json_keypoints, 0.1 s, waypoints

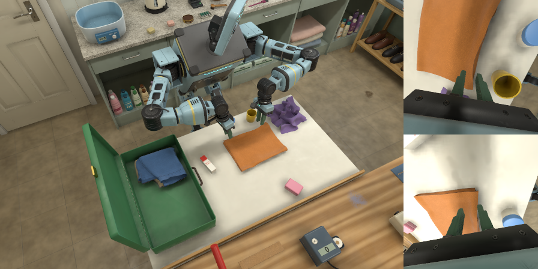R 473 -89 72, 20 17 -96, -97 -6 -21, 31. L 470 106 71, 22 -14 -97, -98 -7 -21, 24. Base. Camera 1187 -538 1240, -54 23 -81, 42 91 -3
{"right": {"points": [448.4, -110.3, 188.0, 497.4, -87.9, 77.8, 447.7, -91.0, 66.9]}, "left": {"points": [444.4, 122.8, 186.6, 449.3, 104.1, 66.2, 491.7, 107.2, 75.3]}, "base": [0.0, 0.0, 0.000]}

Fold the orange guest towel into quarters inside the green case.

{"right": {"points": [458.3, -114.4, 238.2, 509.5, -91.9, 128.3, 453.8, -95.4, 116.4]}, "left": {"points": [453.5, 118.1, 236.7, 452.5, 99.4, 114.9, 506.6, 103.4, 126.6]}, "base": [-0.3, -0.4, 0.000]}
